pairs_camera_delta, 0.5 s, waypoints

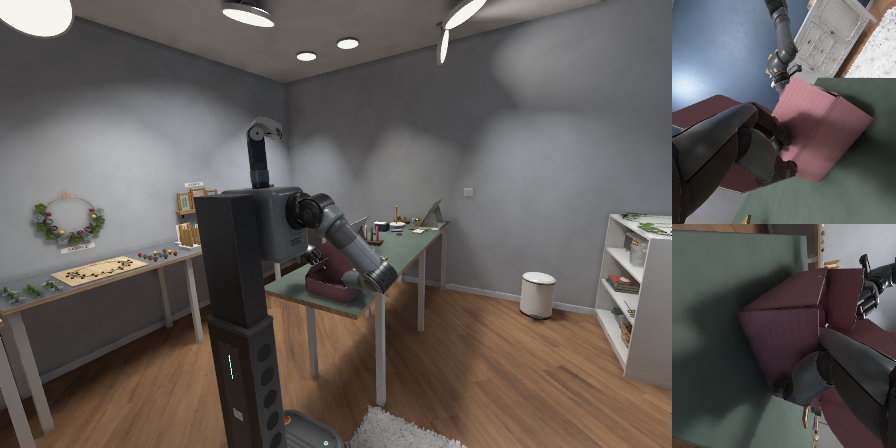R 102 333 1419, 43 58 69, -82 -8 57, 3, tips 17 33 123, 24 53 124, 6 52 124, -13 52 120. L -111 224 1552, 52 82 23, -66 21 73, 24, tips 17 -26 123, 25 -66 125, 6 -67 124, -14 -68 121. Base. Camera 649, -4 -98 -20

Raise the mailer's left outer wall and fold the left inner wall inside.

R: position x=+1 y=+2 z=+0 rotation rx=+0.3 ry=+0.0 rz=-0.1 grip=-3 thumb thumb_x=+5 thumb_y=+31 thumb_z=-13 index index_x=-1 index_y=-14 index_z=-6 middle middle_x=+0 middle_y=-13 middle_z=-8 ring ring_x=+0 ring_y=-3 ring_z=-1 | L: position x=+20 y=+27 z=-13 rotation rx=+18.2 ry=-12.4 rz=+6.3 grip=+1 thumb thumb_x=+0 thumb_y=-1 thumb_z=+0 index index_x=+1 index_y=-3 index_z=+0 middle middle_x=+0 middle_y=+0 middle_z=+0 ring ring_x=+0 ring_y=+0 ring_z=+0 | base forward=+0 left=+0 turn_left=+0.0
